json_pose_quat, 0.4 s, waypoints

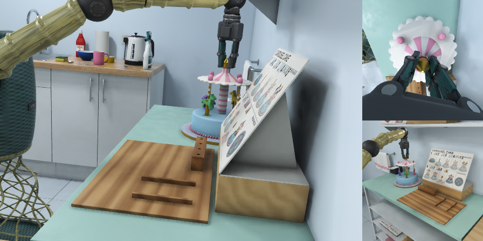R 952 -15 1117, 0 0 -100, 90 -43 0, 25. Base. Camera 852 -1409 1244, -4 97 -25, 100 6 8
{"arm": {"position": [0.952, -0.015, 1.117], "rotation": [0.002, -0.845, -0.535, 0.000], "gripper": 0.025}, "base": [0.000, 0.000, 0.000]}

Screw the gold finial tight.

{"arm": {"position": [0.952, -0.014, 1.117], "rotation": [0.002, -0.991, -0.133, -0.001], "gripper": 0.000}}
